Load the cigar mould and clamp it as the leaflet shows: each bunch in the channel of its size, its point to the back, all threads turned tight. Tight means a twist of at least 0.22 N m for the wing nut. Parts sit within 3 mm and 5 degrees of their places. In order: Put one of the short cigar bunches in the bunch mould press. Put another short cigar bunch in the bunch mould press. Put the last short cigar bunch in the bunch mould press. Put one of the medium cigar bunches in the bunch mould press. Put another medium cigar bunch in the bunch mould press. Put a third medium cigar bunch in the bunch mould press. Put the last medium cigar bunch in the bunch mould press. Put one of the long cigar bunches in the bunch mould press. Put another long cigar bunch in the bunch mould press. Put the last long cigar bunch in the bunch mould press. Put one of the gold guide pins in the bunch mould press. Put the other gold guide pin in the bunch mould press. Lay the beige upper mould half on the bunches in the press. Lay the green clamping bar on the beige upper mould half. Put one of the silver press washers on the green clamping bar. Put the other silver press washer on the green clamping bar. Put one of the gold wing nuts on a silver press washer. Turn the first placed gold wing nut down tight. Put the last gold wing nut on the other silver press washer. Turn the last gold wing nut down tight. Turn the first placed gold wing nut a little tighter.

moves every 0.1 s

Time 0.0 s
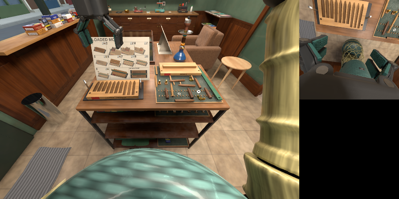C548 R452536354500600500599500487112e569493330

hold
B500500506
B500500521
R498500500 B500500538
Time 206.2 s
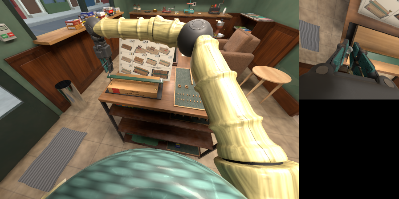C548 R426591404500600500598500480015e534530352

R497506485500499500500
R498506489
R499504495500500500500
R499502498
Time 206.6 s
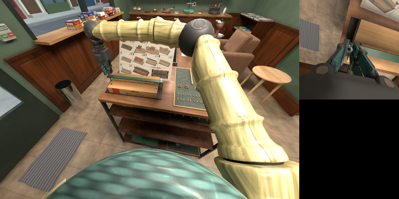C548 R425593400500600500598500481015e535530352

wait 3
R500500500
R500501500
R500503500
R500504500
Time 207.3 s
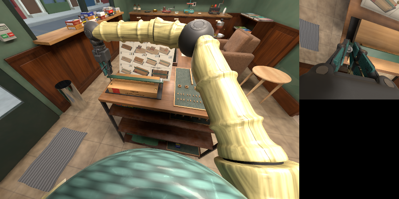C548 R425594400500600500598500481015e535531352

R500504500
R500505500
R500505500
R500505500
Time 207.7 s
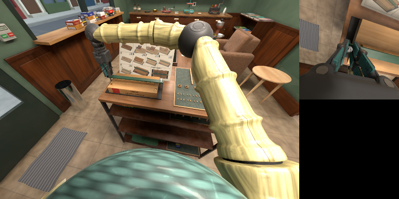C548 R425596400500600500598500481015e536532353

R500504500
hold
hold
hold
R500500499500501499511
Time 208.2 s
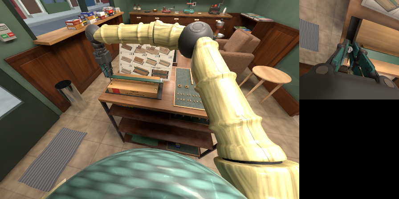C548 R425597400500600500598500481015e536532353

hold
R499499500500500500500
R500500500
hold
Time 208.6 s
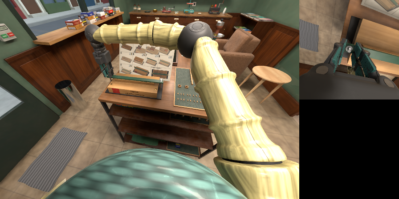C548 R425597400500600500598500480026e535532353

hold
R500500500
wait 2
R500496500
R502491500
R509481498
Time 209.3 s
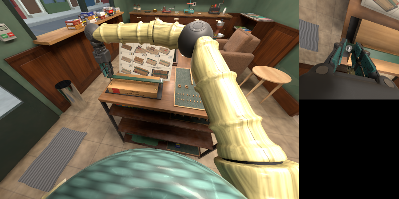C548 R425595400500600500598500480026e536531353

R518473495499501501500
R533475491497501502500
R547484489496501502500e550489498
R558493487495502502500
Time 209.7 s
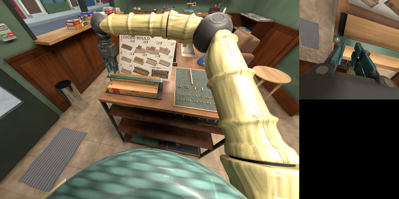C548 R439586396498600497598501479026e551526351

R563497485494502502500
R565500484494502503500
R566500484494503503504
R566500484494502502500
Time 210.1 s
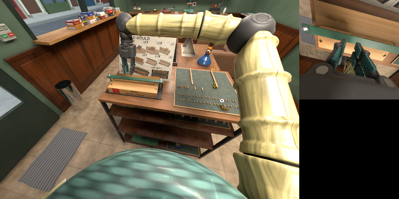C548 R463586390494599491597504476026e581527348

R565500484493502502500
R565501484493502503500
R566501485494502503500
R566500484494502502500
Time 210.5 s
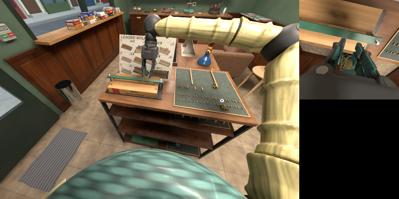C548 R492585383488598483596507472030e610531338

R565500484494502502500
R565501484494502503500
R566502484494502503500
R566504484494502503500
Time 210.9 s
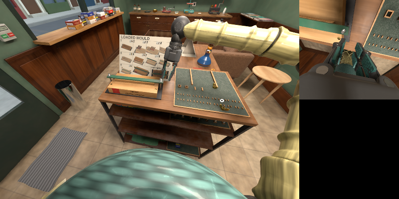C548 R520585376483596476594509468030e634537323

R565506484494502502500
R566510485494502502500
R566515484494502503500
R566520484494502503500
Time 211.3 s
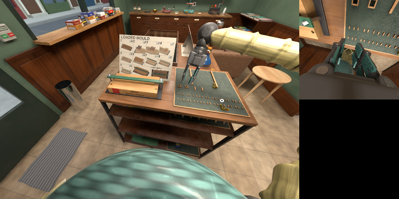C548 R552590369476592469592512463030e653545305

R566523484494502503500
R565524484495502503500
R565524484495502503500
R564522484495502503500
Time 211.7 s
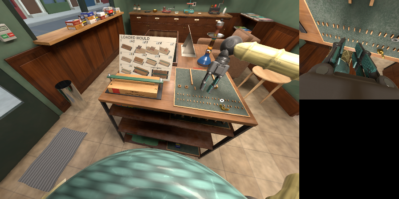C548 R577598363470588464590514460030e667555285

R561519485495502502500
R551514487496502502500e513515470
R538510490497501501500e509512478
R524506494498500500500
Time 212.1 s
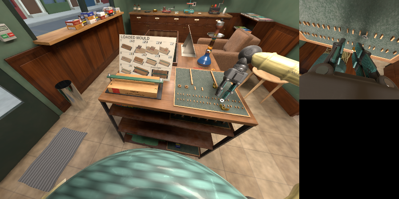C548 R603606356465584459588516456030e673561270

R511502498
R503500500499500500500
R500500500
hold
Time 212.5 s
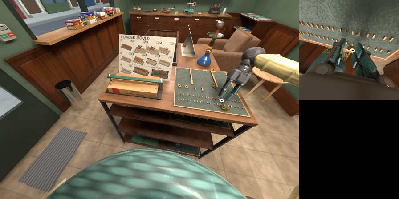C548 R606606356464583458588516455030e674562269

hold
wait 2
R499499500
R498499500
hold
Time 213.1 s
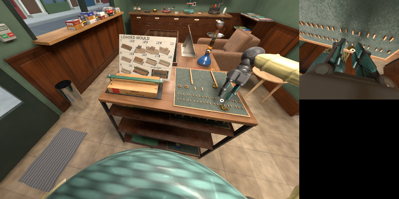C548 R606606356464584458588515455030e674562269

hold
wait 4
R499503500500500499492
R499508500500500499486
R499511500
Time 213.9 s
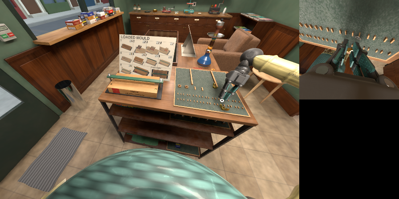C548 R606608356465584458588515455015e674562269

R499512500
R499509500
R499505500
hold
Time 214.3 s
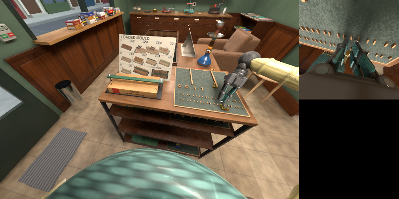C548 R606612356465584458588515455016e674563270

hold
hold
hold
R499501499
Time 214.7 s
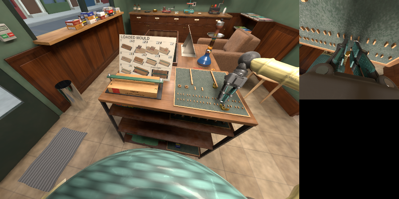C548 R606612356465584458588515455016e674563270

hold
hold
hold
R499501499
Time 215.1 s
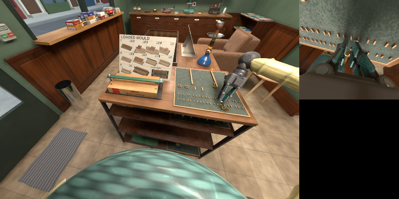C548 R606612356465584458588515455016e674563269

R498501498
R498501496
R497500495
R497500495
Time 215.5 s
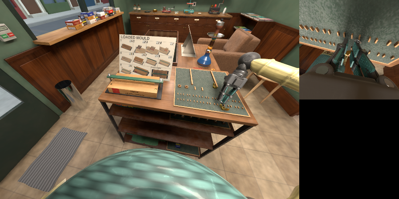C548 R605612354465584458588515455016e674563269

R497500495
R498499495
R498499495
R498500497
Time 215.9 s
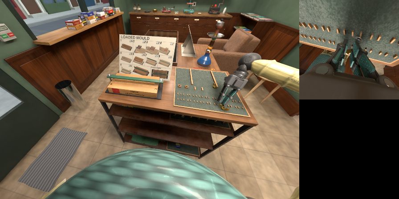C548 R604612352465584458588515455016e674563267

hold
R499500500
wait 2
R499498500
R499496500
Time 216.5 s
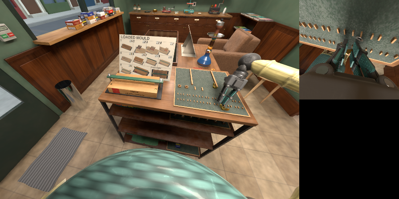C548 R604612352465584458588515455016e675563267

R499494500
R499493500
R500493500498500500500
R501493500495501500524
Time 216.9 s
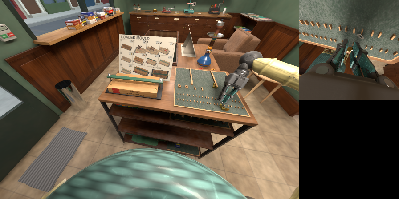C548 R604610352465583457588514455016e674563268

R503491501488503501500
R504488501481504503500
R504494502478504504500
R504501502479504504500
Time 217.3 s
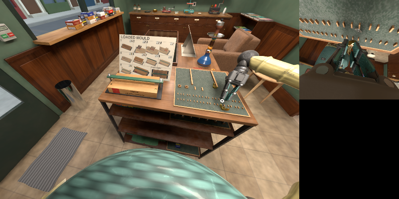C548 R606606353459569441585506448019e672562274

R503504501485503503500
R502503500492502501500
R500501500497501500500
hold
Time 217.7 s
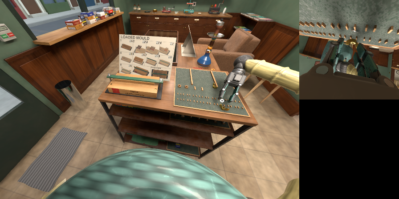C548 R607607353455559433583500444040e671563278

hold
R499500499
hold
hold
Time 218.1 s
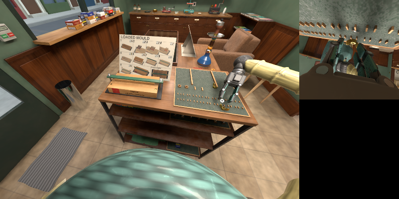C548 R607608353455559433583500445040e671563278

hold
hold
R499500501504497501476
R499501503508493501500
R499502505512489501500
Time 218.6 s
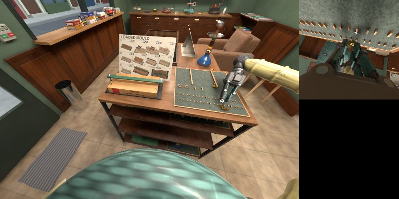C548 R607608353458562434586504449019e670563278

R498503507514487502500
R499504506512489503500
R499505504507493502500
R500505501503497501500
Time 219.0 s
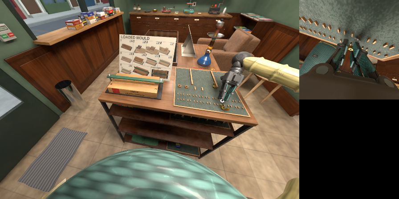C548 R607610356466571439592514464016e670563279

R499503500
hold
R499500500
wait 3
R500501500501500499500
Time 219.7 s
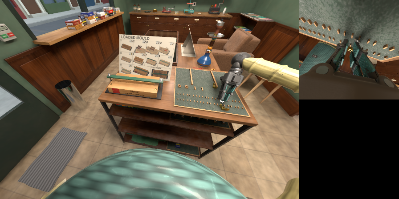C548 R606611356466572439593515465016e670563279

R500502500
R499503499
R498503498
R497503497
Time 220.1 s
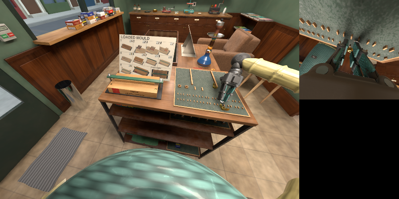C548 R606612356466573440593514465016e670563279

R497504496
R496504496
R496502496
R496502494
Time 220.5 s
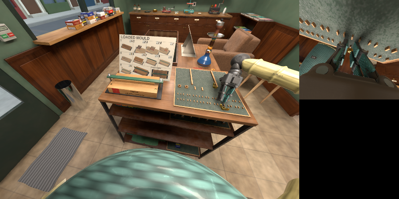C548 R605612355467573440593514465016e671563278

R496502494
R496502495
R496503496
hold
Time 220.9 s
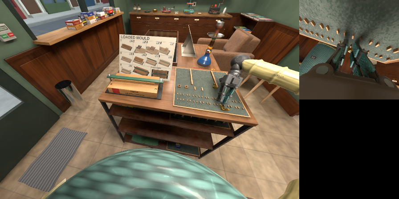C548 R604612353467573440593514465016e671563277

hold
hold
R498501498
R498498498
R498496498
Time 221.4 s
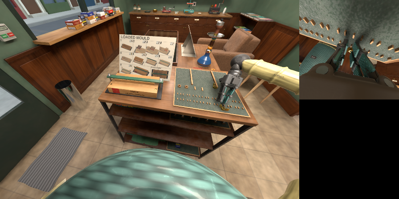C548 R604612352466573440593514465016e671563277

R499494499
R500494500
R500495500499501500524
R501495500495504499500
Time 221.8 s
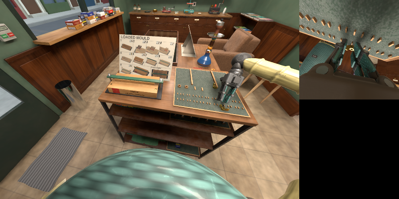C548 R604610352466572440592514465022e671563277

R503494501491508498500
R504495502487512497500
R505497501485513498500
R504499501489510499500e500505501
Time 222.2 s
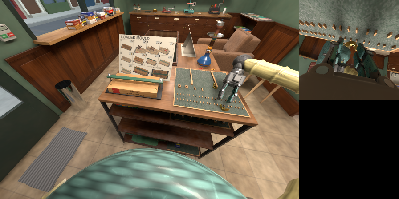C548 R606608353457561433585502447040e671562278

R502500500494506500500e501506499
R500499500497503500500
hold
R499500500
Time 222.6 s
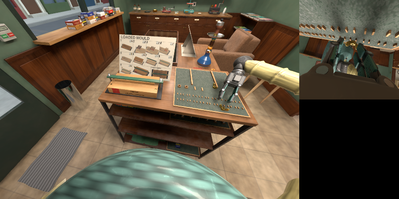C548 R607608353454558433583500444040e671564278

hold
hold
hold
R500497501
R500496501501499499500
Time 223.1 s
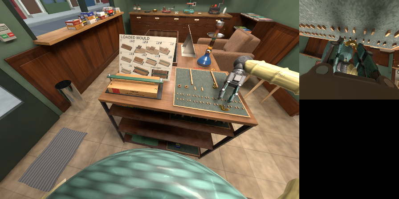C548 R607608353454558433583500444040e671564278

R500497501
hold
hold
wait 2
R499498500502500499500
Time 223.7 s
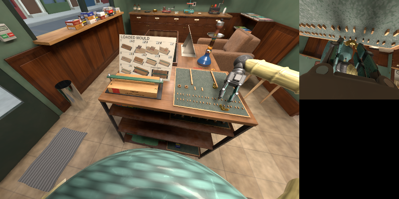C548 R607607354455559433583500445040e671563279

R500495501506499497530
R501488504514498491500
R501481506524497485500
R501473508533496480500
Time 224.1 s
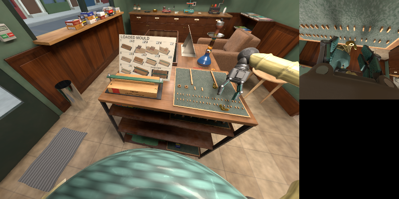C548 R608603355466577446585500447070e671559274

R503469510538495477500
R503470510535495479500
R502476508529496484500
R502485505519498490500
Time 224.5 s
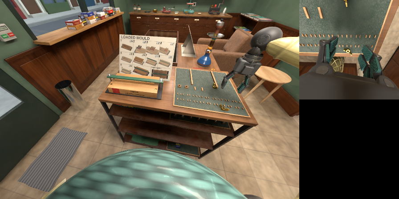C548 R609591359495599491588500453070e674554264

R501492502510499495500
hold
hold
hold
hold
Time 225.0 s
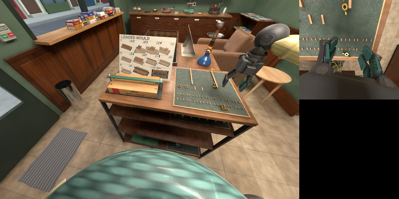C548 R609589360500600500589500454070e675553261

hold
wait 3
R498500491498500501504
R495500479494500503512
R493500464490500505500
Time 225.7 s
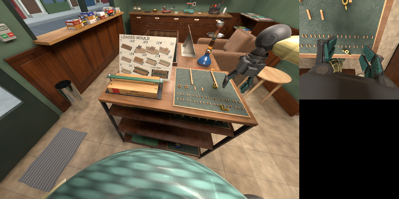C548 R609589357498600497589500454076e675554259

R491501453486500507509e505511483
R489502447484500508500
R489502446483500509509
R488501445482500509500
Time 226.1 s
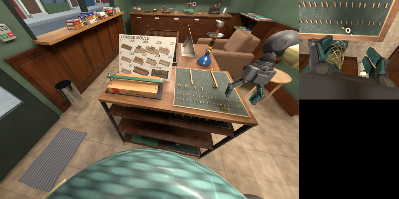C548 R605590336488597478589500454094e678558250

R488500445482500509509
R489500447483500508500
R490501449483500508504
R492501460486500507500
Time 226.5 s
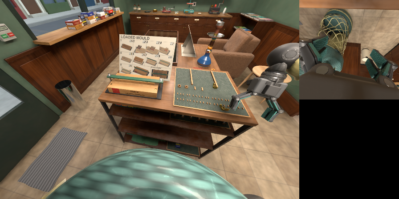C548 R599590310475585453589500454112e679564239

R494500473490500505500
R497499487
hold
hold
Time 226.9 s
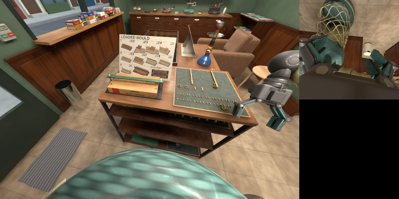C548 R598590303472579446589500454112e680566235

R499500500
hold
hold
R499500503
R498500509502499499500
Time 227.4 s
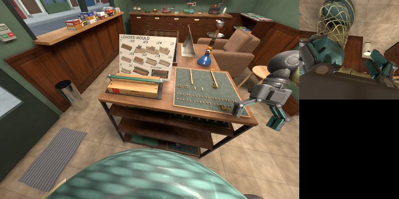C548 R598590303472579446589500454112e680566236

R496501522505498497500
R494502535507497496460
R492505551510495495460e494486543
R491508562514494494460e491483548
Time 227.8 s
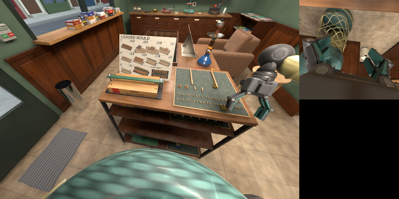C548 R597591315477584451591500457102e678560249

R490513567515493494460e488484550
R490516569516493494474
R489520570517493494500
R490522570518494494500
